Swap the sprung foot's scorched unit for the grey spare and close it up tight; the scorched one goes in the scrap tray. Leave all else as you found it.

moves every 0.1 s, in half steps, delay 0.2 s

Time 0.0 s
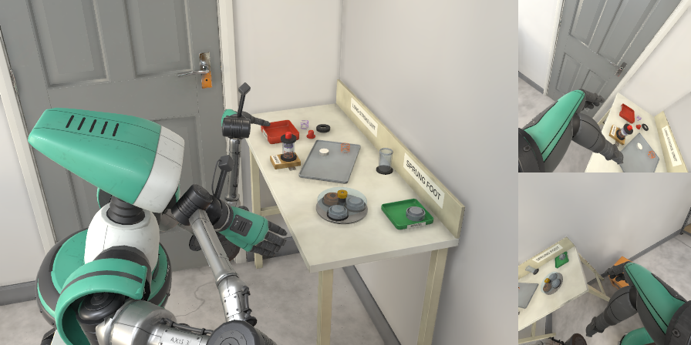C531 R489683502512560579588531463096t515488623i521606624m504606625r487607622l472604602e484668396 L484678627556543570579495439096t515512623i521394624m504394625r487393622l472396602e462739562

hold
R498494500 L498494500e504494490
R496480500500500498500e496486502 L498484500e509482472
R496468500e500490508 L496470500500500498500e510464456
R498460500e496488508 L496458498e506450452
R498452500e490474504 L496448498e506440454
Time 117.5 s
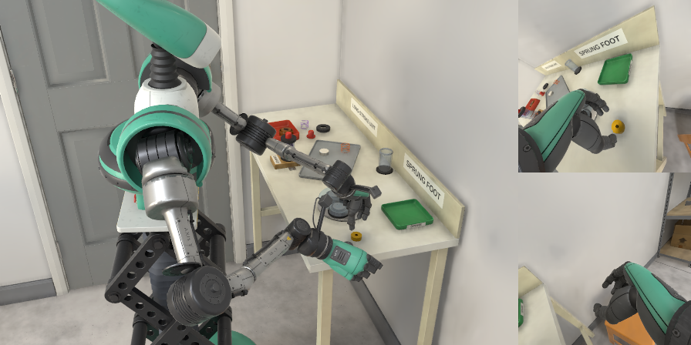C531 R556727521556565552568500427021t516522624i515572626m507544574r490540566l479539559e461684449 L559736579501600500440500420046t515484624i523423626m506423625r490460566l479461560e488690624

R499502494
hold
hold
hold
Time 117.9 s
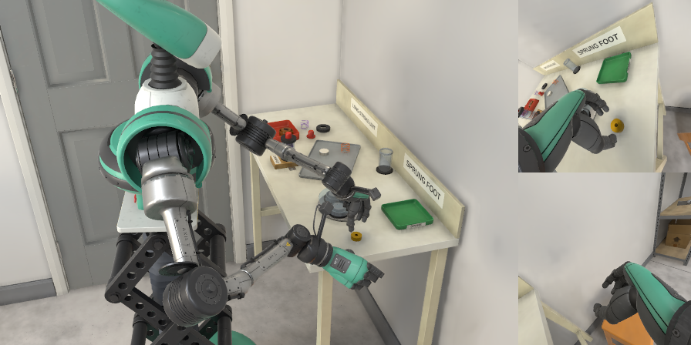C531 R557729517558564550566500425021t516522624i515572626m507544574r490540566l479539559e460683447 L559737578500600500440500420046t515484624i523423626m506423625r490460566l479461560e488691624

L501510503t500499500i500501500m500501500
L499522504t500494500i500503500m500503500r500500499l500500499
L499534504t500498500m500502500r500500501l501500500
L499536502t500497500m500502500r500499500
L499534502t501492499i500505499m500505499r500500498l500500499
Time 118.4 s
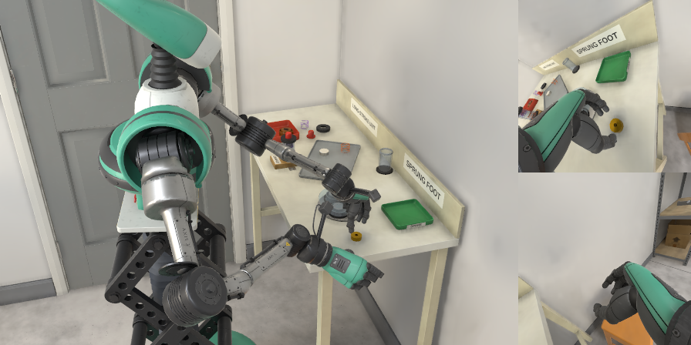C531 R557729517558564550566500425021t516522624i515572626m507544574r490540566l479539559e460683447 L559739579500600500440500420044t515482624i523424626m506424625r490460566l479461559e488691624

L499528502t500499500i500501500m500501500r499500500l499500500
L500520500t500501500r500500501l500500501
L498512499i500498500r500500501l500500501
L498506499
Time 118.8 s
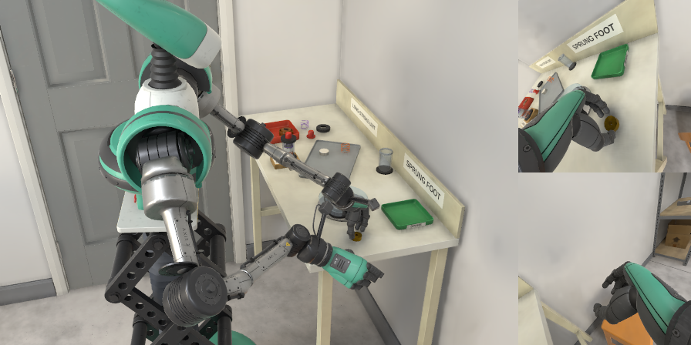C531 R557729517558564550566500425021t516522624i515572626m507544574r490540566l479539559e460683447 L559747579500600500440500420034t516477624i523428625m506428625r490460565l478461559e486693623

hold
L500502500
hold
hold
Lt500497500i500502500m500502500
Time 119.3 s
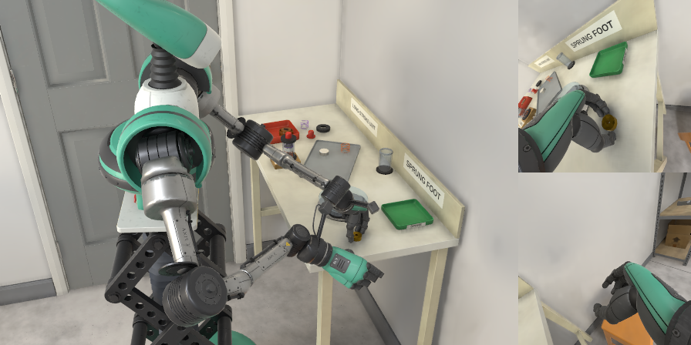C531 R557729517558564550566500425021t516522624i515572626m507544574r490540566l479539559e460683447 L559748579500600500440500420038t515480624i523427625m506427625r490460566l478461560e486693623

L498502499500498500500t500495500i500507500m500508500
Li500510500m500510500
L498502499500500500500t500496500i500504500m500504500
R494496508498498499500 Lt500496500m500503500
R485490519498494496500 L498504499t500493499i500502499m500502499r500500499l501500499
R469484540496488492500 Lt501486497i499507499m500506498r500500497l501500497
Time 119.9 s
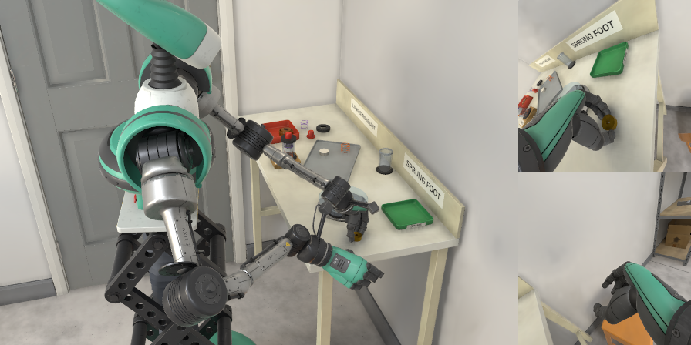C531 R557729517558564550566500425021t516522624i515572626m507544574r490540566l479539559e460683447 L559748579500600500440500420028t515476624i524433625m506435625r490460566l478461560e486693622

R457482558493482488500 Lt502480494i499511497m500509496
R446482582493476486500 L500500500r500500497l501500497
R441480597492472483500e494524520 L500496500t502480494i499512497m500510497r500500497l501500497
R442484610492470480500e499532531 L500486500
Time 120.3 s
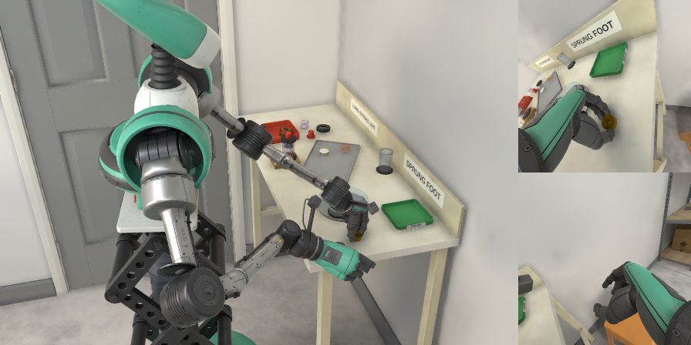C531 R551726524557563553571494430021t516522624i515572626m507544574r490540566l479539559e458685448 L558748579501600500440500420024t515473624i524433625m506435625r490460564l479461557e486693622

R453490615493468478500e504540541 L501472506t501487497i498509498m500507498r500500497l500500498
R467498619494468480500e509546552 L500456519500494500500i498509498r500500497l500500498e509488523
R482502622495468478500e518546560 L497446537500488500500l500500498
R502506624495468478500e530542568 L495440562500482500500t502484495r500499498l500499498
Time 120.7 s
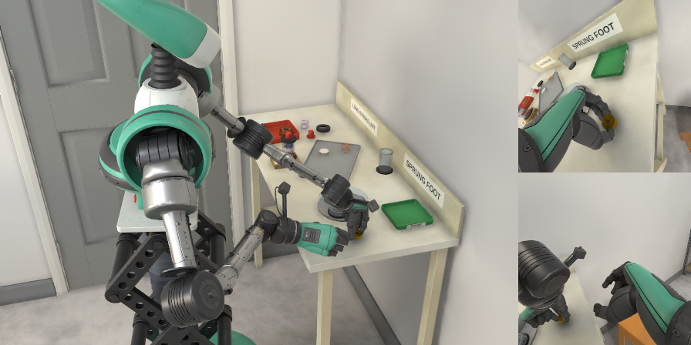C531 R540723546554559560582480447021t516522624i515572626m507544574r490540566l479539559e458691454 L558745579500600500440500420024t515473624i524433625m506436625r490460561l479461555e486692623

R518512622497468479500e538536573 L490442584499476502500t502481494i499510497m499508497r500499498
R534516619497468479500e546528576 L488450605501472503500t502479494i499511497m499509497l500499499
R543522612500468478500e549520578 L486462615502468501500t502480494i498512497r500499499l500499499
R545526599500470481500e547514574 L488478609502470501500
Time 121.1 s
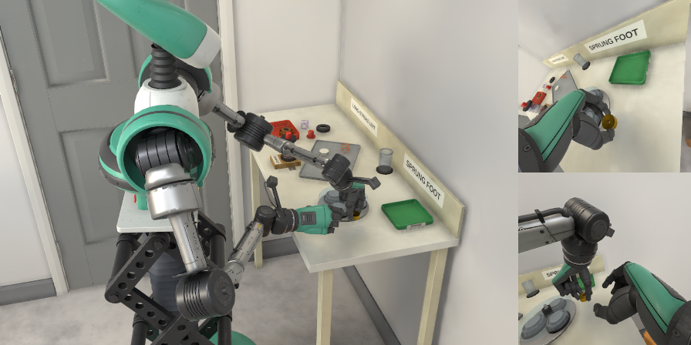C531 R539724571548553570588465467021t516522624i515572626m507544574r490540566l479539559e463700468 L557734591501600500450500413024t515473624i524433625m506436625r490459558l479460552e486690632

R543526581500476486500e540508567 L489488593500474500500r499499499l500499499
R531520554499482490500 L492498567500482500500
R521514530500490493500 L494500542500488500500
R511510512501494496500 L497502519r500498499
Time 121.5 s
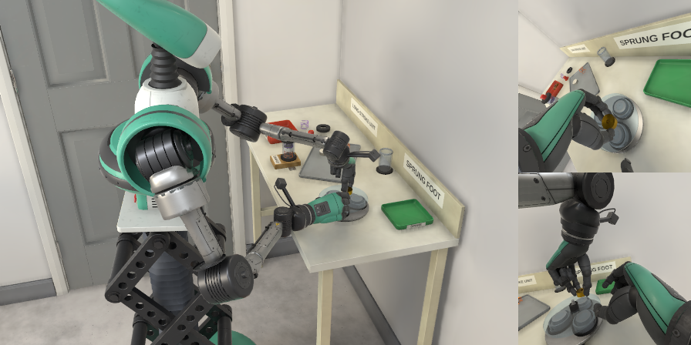C531 R548729594539547579587452486021t516522624i515572626m507544574r490540566l479539559e474704486 L554729614500600500470500404023t515473624i524433626m505437625r490458556l478459551e481689645

R507504504 L499500509502498501500
hold
hold
R501500498 Lt501487497i499509498m501505498
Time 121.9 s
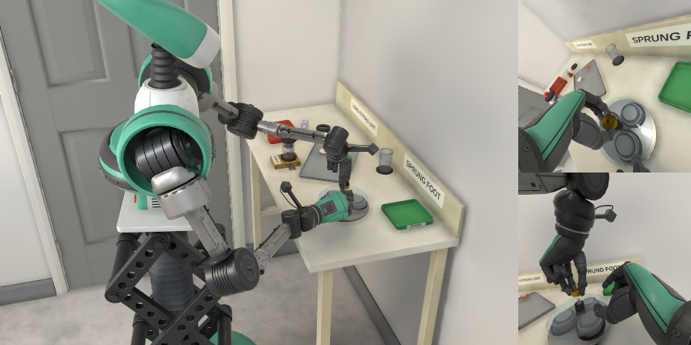C531 R550731597537546581586450490021t516522624i515572626m507544574r490540566l479539559e475704488 L554729618500600500474500403023t515473624i524433626m505437625r490457556l478458551e480689646

hold
hold
Lt501486496
R500500500
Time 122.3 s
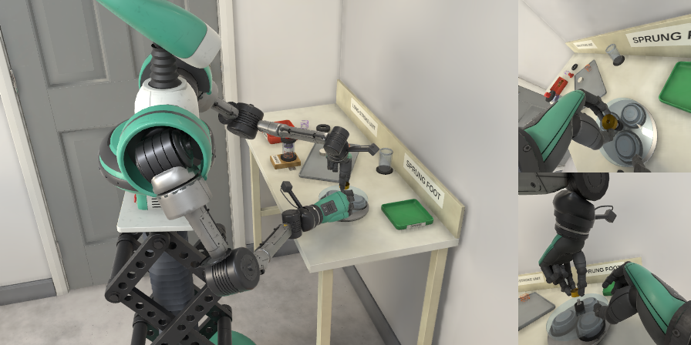C531 R550731597537546581586450489021t516522624i515572626m507544574r490540566l479539559e475704488 L554729619500600500474500403024t515474624i524433626m506437625r490457556l478458551e480689646

hold
hold
L499504502
L499508504
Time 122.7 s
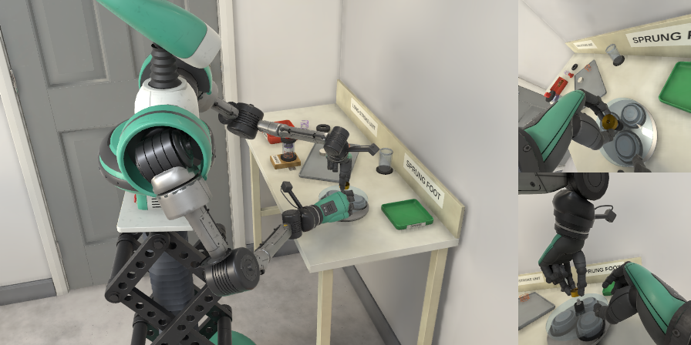C531 R550731597537546581586450489021t516522624i515572626m507544574r490540566l479539559e475704488 L554729618500600500474500403024t515474624i524433626m507436625r490457556l478458551e480689646

L499510504
L501508503
L500506500
hold
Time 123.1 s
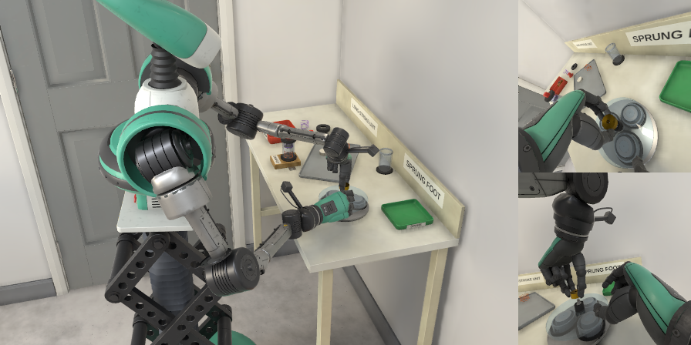C531 R550731597537546581586450489021t516522624i515572626m507544574r490540566l479539559e475704488 L554730619500600500474500403024t515474624i524433626m507436625r490457556l478458551e480689646

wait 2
L500500500
L500502500
L498508499
L498512499
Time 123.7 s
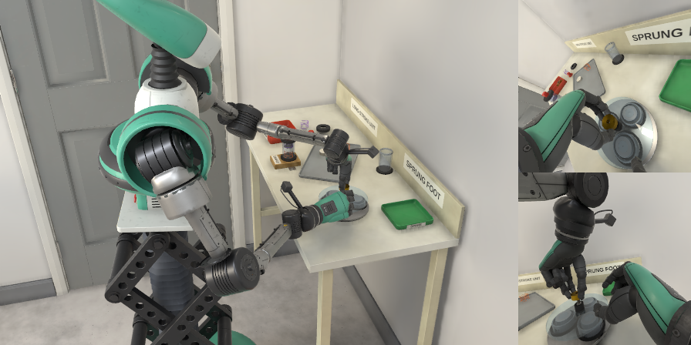C531 R550731597537546581586450489021t516522624i515572626m507544574r490540566l479539559e475704488 L554731619500600500474500403024t515474624i524433626m507436625r490457556l478458551e480689646

L500512500
L501508498
L500504500
Lt502484496i499509497
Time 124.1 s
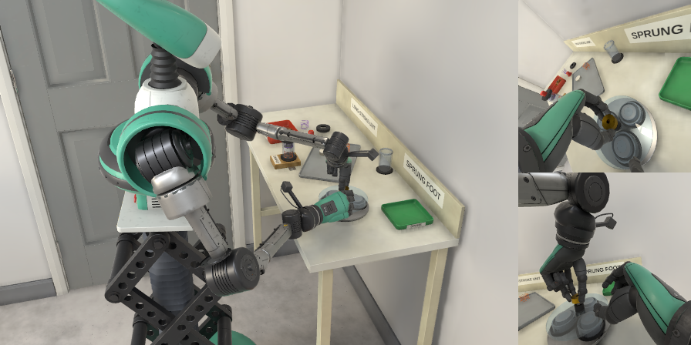C531 R550731597537546581586450489021t516522624i515572626m507544574r490540566l479539559e475704488 L554733619500600500474500403024t515474624i524434626m507437625r490457556l478458551e479690646

Lt502485496i499508497
hold
L500500500500504500500t502489497i499506498m500504498
L500500500500526500500t501496500i500502500m500501500
L502500501498552499500t500499500i500500501m500501500
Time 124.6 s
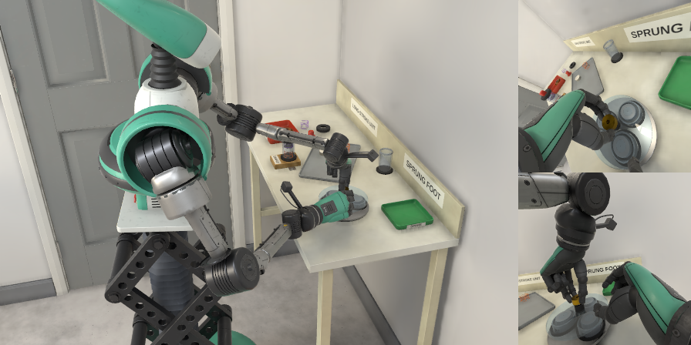C531 R550731597537546581586450489021t516522624i515572626m507544574r490540566l479539559e475704488 L554734619500600500474500404024t515474624i524434625m507437625r490457556l478458551e479690646

L503500502498582499500t500499500i500501500m500501500
L503500502498604499500m500501500e450460590
L503500502498616499500
L503500502498618499500
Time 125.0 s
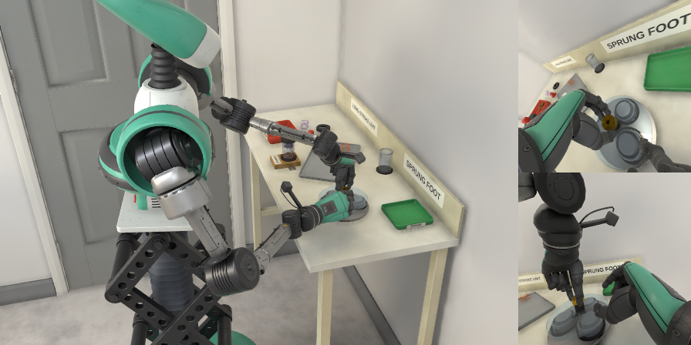C531 R550731597537546581586450489021t516522624i515572626m507544574r490540566l479539559e475704488 L554734619500600500436500423026t515476625i524433626m506436625r490457556l478458551e475688654

L504500501498618499500
L503498499497616498500t500497499
L503498499497606498500t499496499e492438541
L502496497497594498500i499502500m500501499e515432529
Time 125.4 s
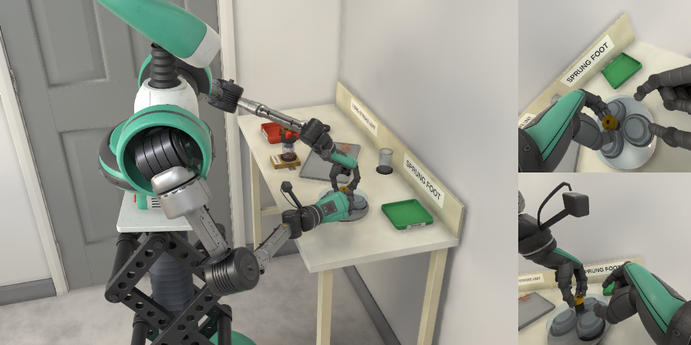C531 R550731597537546581586450489021t516522624i515572626m507544574r490540566l479539559e475704488 L555735619499600501400499497026t515476625i524433625m506436625r490457556l478458551e465677670

L503496499498586499500t500498500i499502500r500502505l500502504e526442515
L504496501498580499500t501493499i499504499m500504499r500503510l501502508
L503496499498578499500t502488498i499507498m500507498r500502506l501501505
L501498498498582499500t501486497i499508498m500507498r500499500l501499500
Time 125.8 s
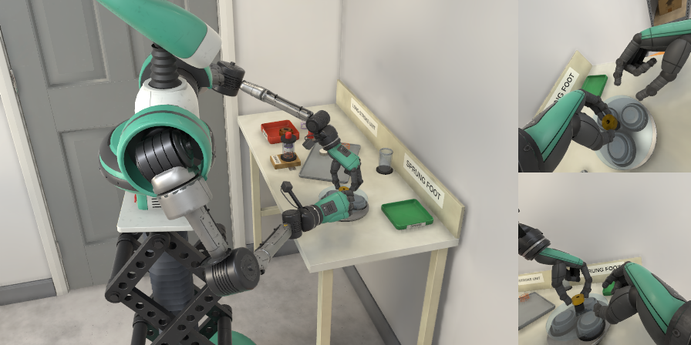C531 R550731597537546581586450489021t516522624i515572626m507544574r490540566l479539559e475704488 L555735619499600501420499560026t515475624i524432626m506436625r490458558l478460553e467665676

L499498497498594499500t501489497i499507498m500505498r500500497l501499498
L498498496498604499500t500493498i499505498m500504498r500500497l501499498
L496498495498612499500t500496499i499504499m500503499r500500497l500500498e577510434
L495498497501618498500t500497499m500503499
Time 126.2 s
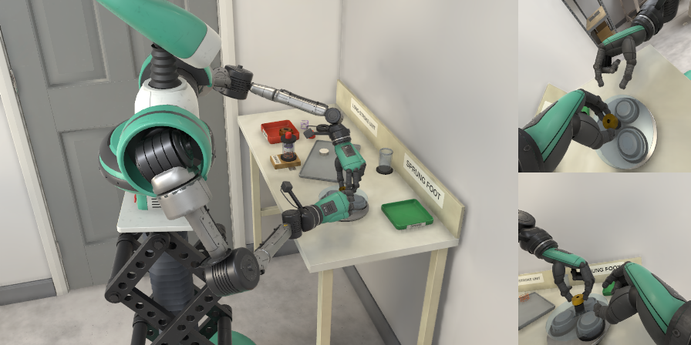C531 R550731597537546581586450489021t516522624i515572626m507544574r490540566l479539559e475704488 L555735619500600500469500595024t515473624i524432626m507437625r490459561l479460555e473667672

L494498498501620498500t501494499i499505499m500504499r500499499
L492500497500620500500t501492498i499507498m500505498r500499499l500499499e583482399
L493500500500618500500r500499498l500499499e573474397
L493498503503612499500t503491498i500504499l500499498
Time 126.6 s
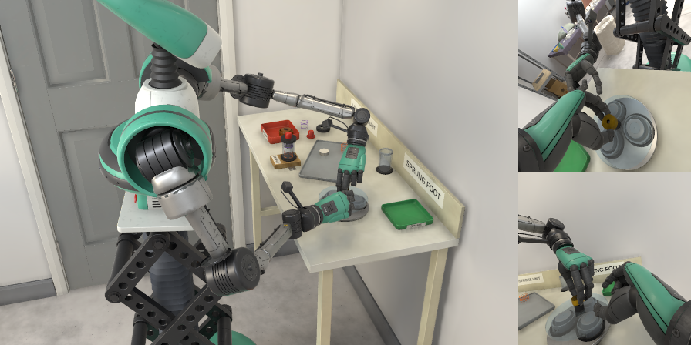C531 R550731597537546581586450489021t516522624i515572626m507544574r490540566l479539559e475704488 L555735618501600499549500587025t514474624i523433625m506436625r490458558l479459553e490668656

L497498505503588499500t503490498i500504499r499499498
L499498504503558499500t503487497i500505499m500505498
L501498506502528501500i499506499
L498500506500510500500
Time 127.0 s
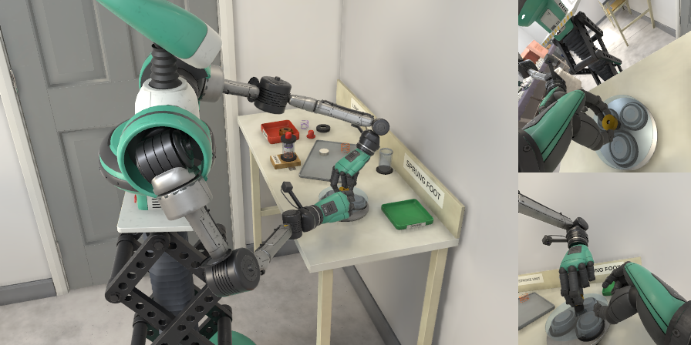C531 R550731597537546581586450489021t516522624i515572626m507544574r490540566l479539559e475704488 L555734618500600499594500535024t514474624i524433625m506437625r490457556l478458551e501664637

Lt503490498
Lt503491498i499506498m499505498
Lt502494499i500504499m500503499
Lt501498500i500501500m500501500
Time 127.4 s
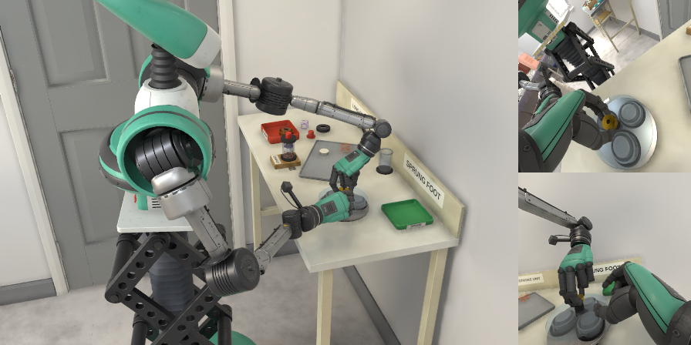C531 R550731597537546581586450489021t516522624i515572626m507544574r490540566l479539559e475704488 L555734618500600499596500527024t514474624i524433625m506437625r490457556l478458551e503663634

Lt500501500i500499500m501499500
L500500507501496498500t500501500i500498500m500499500
L500500507500490500500t500502500i500498500m500498500
L500502507500470500500t501502500i500497500m500498500
L500502507500444500500t501506500i500494500m500492499r500501502l500501501
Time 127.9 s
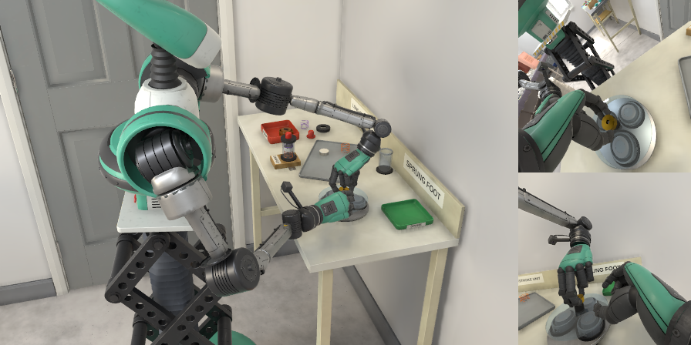C531 R550731597537546581586450489021t516522624i515572626m507544574r490540566l479539559e475704488 L555734618500600500596500528028t513475624i524431626m506434626r490457556l478458551e503663634

L500502507500414500500t501506500i500494500m500490499r501503503l501502503e465510575
L499502504500394500500t501504500m500490499r500502506l501502506
L498500503499384502500m500496500r500501504l500500504
L499498502497382501500m500501500r500500503l500500503e417512608
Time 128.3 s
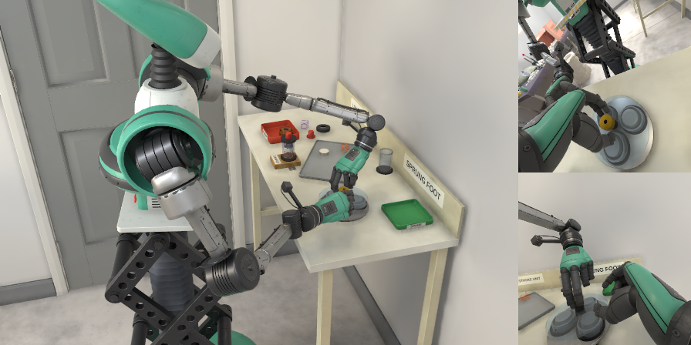C531 R550731597537546581586450489021t516522624i515572626m507544574r490540566l479539559e475704488 L555735620500600501575500566041t514481624i524425626m506425625r490459558l478460553e499665642

L502496501498382499500r500500502l500500502
L500496500498384499500r500500502
L500496500498388499500r500500502l500500502
L500496500498394499500r500500502
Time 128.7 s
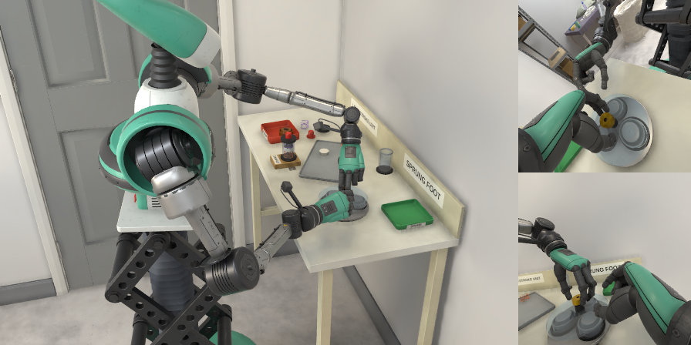C531 R550731597537546581586450489021t516522624i515572626m507544574r490540566l479539559e475704488 L554735620500600501504499600042t515482624i524425626m506424625r490460563l478460557e484667663

L500496500498404499500r500500502l501500501e450472543
L499496497497414498500r500500502
L498496496497420498500e468496520
L496498495497420501500l500501501e468528505
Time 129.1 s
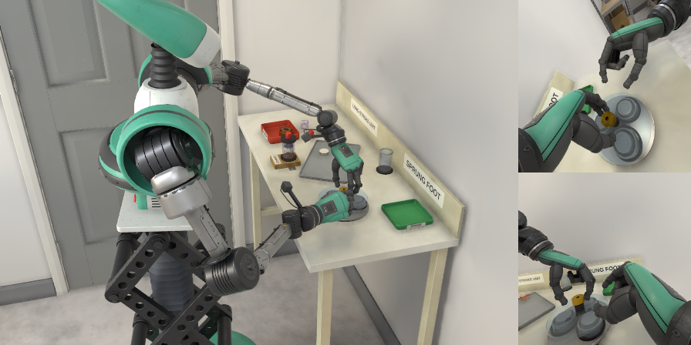C531 R550731597537546581586450489021t516522624i515572626m507544574r490540566l479539559e475704488 L554735620499600502437498578042t515482624i524425626m506425625r490460565l478460559e471664674

L498500496499418502500e471552493
L501500498500412500500e479562481
L500502500500400500500
L502500501502390501500
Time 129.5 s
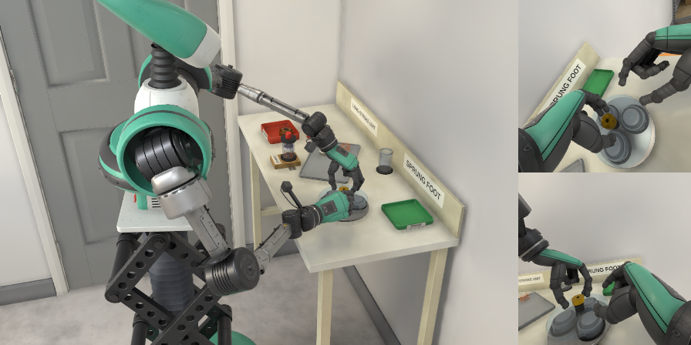C531 R550731597537546581586450489021t516522624i515572626m507544574r490540566l479539559e475704488 L554735619499600500405499531042t515482624i524425626m506425625r490460566l478461560e465668676

L502500501502384501500
L500500500502384501500
L498500499503384502500e555548417
L498500499502384504500
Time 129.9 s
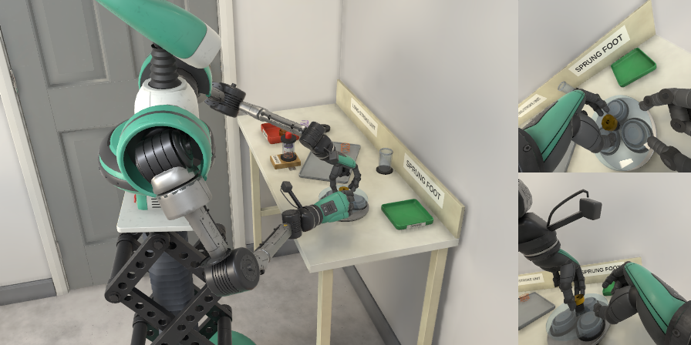C531 R550731597537546581586450489021t516522624i515572626m507544574r490540566l479539559e475704488 L555735620500600499410500456042t515482624i524425626m506425625r490460566l478461560e467680668

L498500499502384504500e561528404
L497502498502394504500e557514413
L497500493502418504500e566470455
L499498494501446503500e562442490
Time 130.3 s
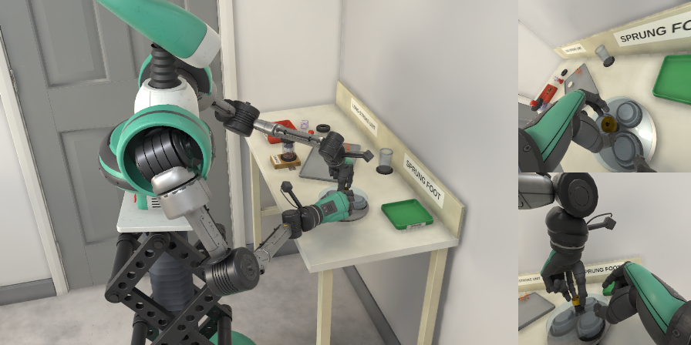C531 R550731597537546581586450489021t516522624i515572626m507544574r490540566l479539559e475704488 L555735620501600499470499405042t515482624i524425626m506425625r490460566l478461560e477689650

L499496502502472501500
hold
hold
hold
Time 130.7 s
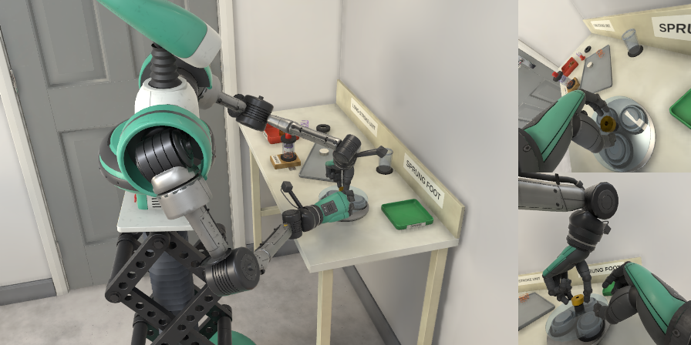C531 R550731597537546581586450489021t516522624i515572626m507544574r490540566l479539559e475704488 L554735619501600500504500400042t515482624i524425626m506425625r490460566l478461560e488682645

Lt500496500i500505500m500503500
L499498497500502500500t500495500i500506500m500504500
Li500506500m500504500
L498498499500502500500t500496500i500506500m500504500
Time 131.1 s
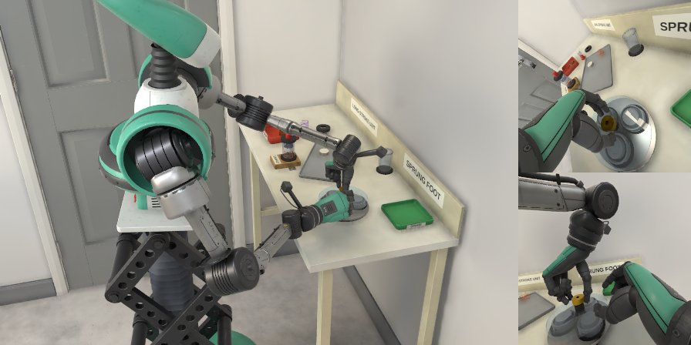C531 R550731597537546581586450489021t516522624i515572626m507544574r490540566l479539559e475704488 L554735619500600500503500400039t515480624i524427626m506426625r490460566l478461560e488682645

Lt500496500m500504500
L497500501500506500500m500504500
L499500502500526500500i499503500m500501500e493490524
L499500502500552500500t501490498i499507498m500503499r500500498l501499498
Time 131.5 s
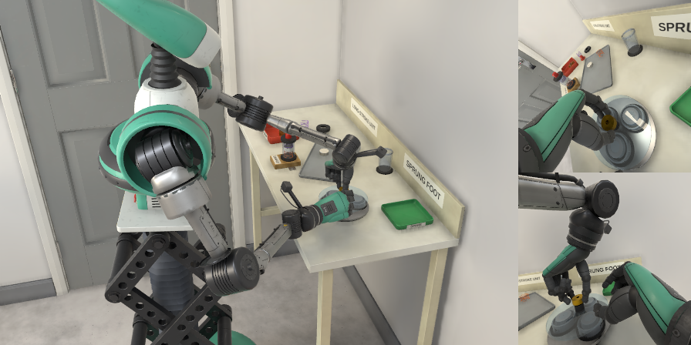C531 R550731597537546581586450489021t516522624i515572626m507544574r490540566l479539559e475704488 L554735619500600500501500400029t515476624i524433626m506432625r490460566l478461560e487682645

L501498503498582499500t502482495i498511497m500506497r500500497
L501500503498602499500t502479494i499511496m500508497l501500497
L502498504498612499500t502479494i498513497m500508498r500500497l501500497e450458587
L502498504499614497500i499514496m500506498r500500497
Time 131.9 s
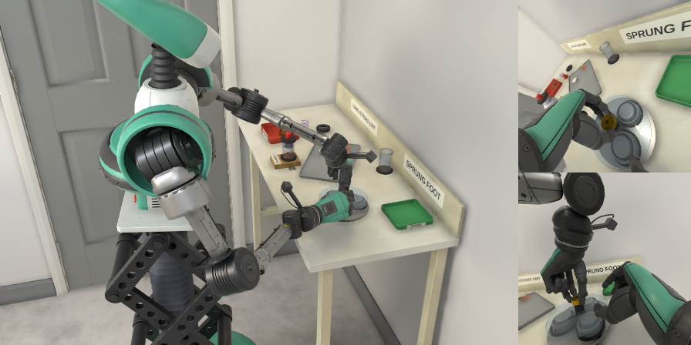C531 R550731597537546581586450489021t516522624i515572626m507544574r490540566l479539559e475704488 L554735619500600500460500408025t515474624i524434626m506435624r490460564l479460558e484679653

L503498502499614497500r500500497l501500498
L502498501498614499500t502481495i499511497m500504499r500500497l500500498
L502496501498612499500t502485496i498509497m500503499l500500498e458450549
L500496500498610499500t502489497i498508498m500501500r500499497l500500498
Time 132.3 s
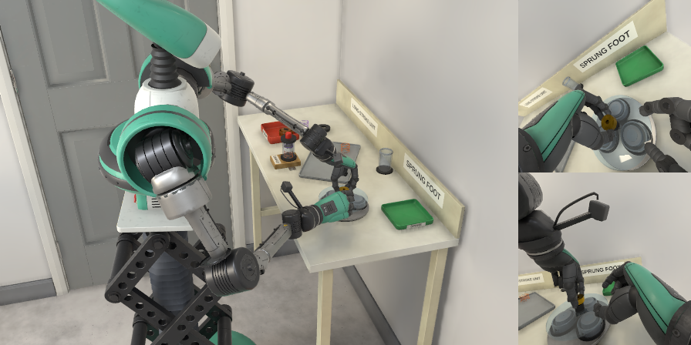C531 R550731597537546581586450489021t516522624i515572626m507544574r490540566l479539559e475704488 L554735619500600501406500466024t514474624i525435626m506436624r490460561l479461555e473671669

L500496500497596498500t501492498i498507498l500499498e493454522
L502496501497582498500t501494498r500499498
L502496501498574499500t501493499l500499499
L502496501499572497500t501492498i499510497r499499499l500499499
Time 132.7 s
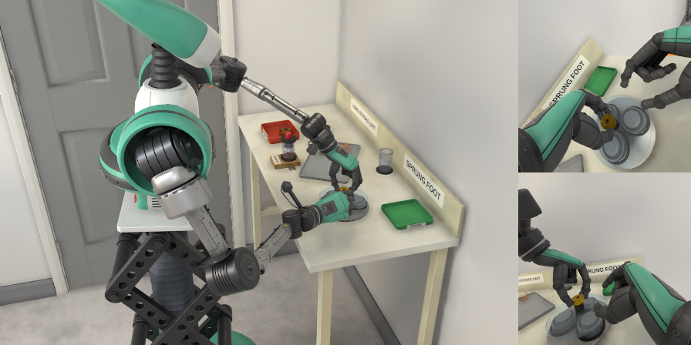C531 R550731597537546581586450489021t516522624i515572626m507544574r490540566l479539559e475704488 L554735619499600501407499537025t515473624i524433626m506434625r490459558l479460553e468662677

L502496501498572499500t501488497i499512497m499505498
L502496501498574499500l500499499
L500496500500584500500r500499499
L498496499500598500500
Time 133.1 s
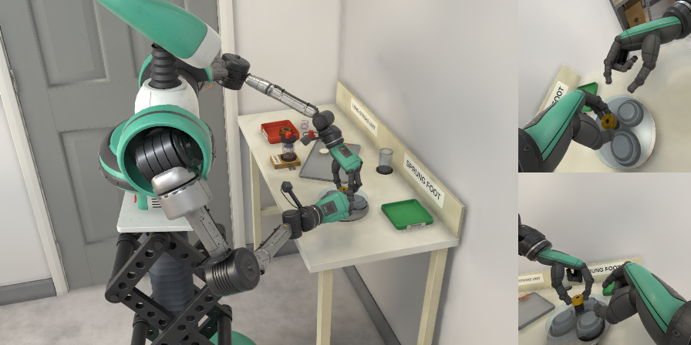C531 R550731597537546581586450489021t516522624i515572626m507544574r490540566l479539559e475704488 L554735619500600501438499578025t515473624i525433626m506434625r490458557l478459552e471659676

L498496499499608502500r500499499
L497496498497612501500t502490498e580510426
L496496499499614502500
L496496499500616500500i498511497
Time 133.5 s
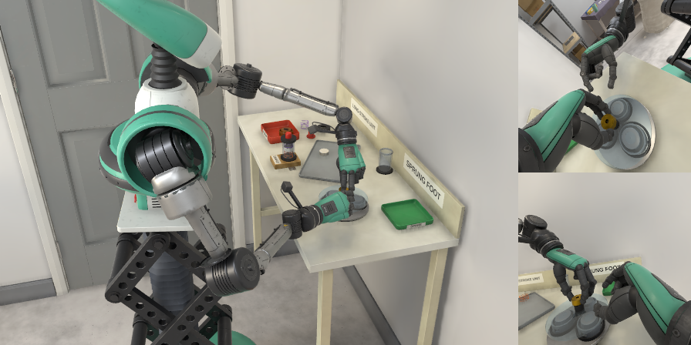C531 R550731597537546581586450489021t516522624i515572626m507544574r490540566l479539559e475704488 L555735619500600501503499600024t514472624i525433626m505434624r490457556l478458551e480664668

L496498499501616498500t503490498i498509498m501504499e576486396
L494498501501614498500t504491498i498508498m501503499
L496496502503598499500t504492498i499507498m501501500
L499498502502572501500t504493498i499507498
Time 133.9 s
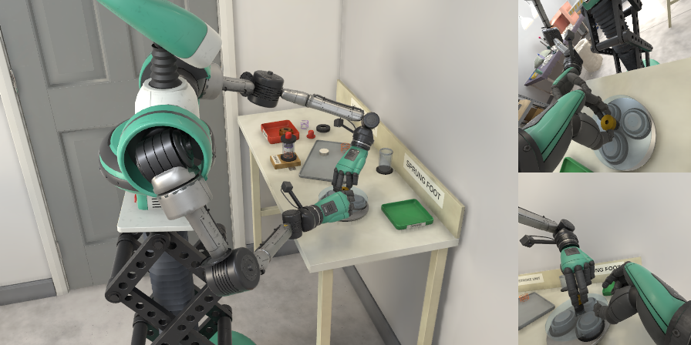C531 R550731597537546581586450489021t516522624i515572626m507544574r490540566l479539559e475704488 L554735619501600499581500559025t513474624i524434626m506434625r490457556l478458551e499663644

L501498503502542501500t503494499i499506499r500500501l500500501
Lt503493499
Lt503490498i499509498m500503499
Ll501500500
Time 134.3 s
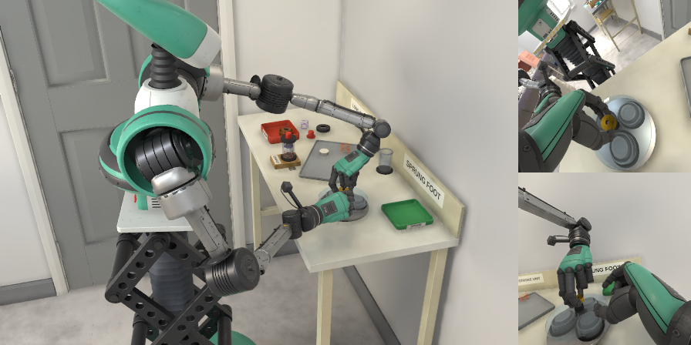C531 R550731597537546581586450489021t516522624i515572626m507544574r490540566l479539559e475704488 L554735618500600500596500527026t514475624i523433626m507434625r490457557l478458552e503662634

Lt503492498i500507498m500502499r500499499l500500499
Lt501496499i500503499m500501499r500500499
Lt500501500i499500500m500499500r500501500l499500500
L499498504t500501500i499499500r500500501l500500501
L499498504498496499500t501502500i499498500m500498500
L501500503498480499500t501502500i500498500m500498500
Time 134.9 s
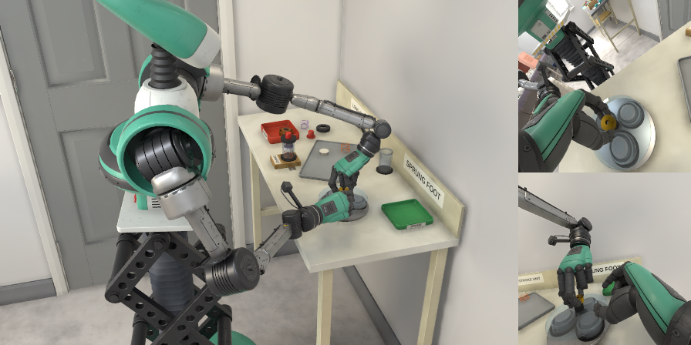C531 R550731597537546581586450489021t516522624i515572626m507544574r490540566l479539559e475704488 L554735619499600500596500527027t514475624i524433626m506434625r490458556l477458551e503662634

L502500501500458500500t501504500i500497500m500497500
L501502503500430500500t500506500i500491499m500492500r500502503l500500501e477502557
L501500503500406500500i500493499m500492500r500501504l501502503
L501498503500390500500t500503500i500496499m500495500r500502506l501501503
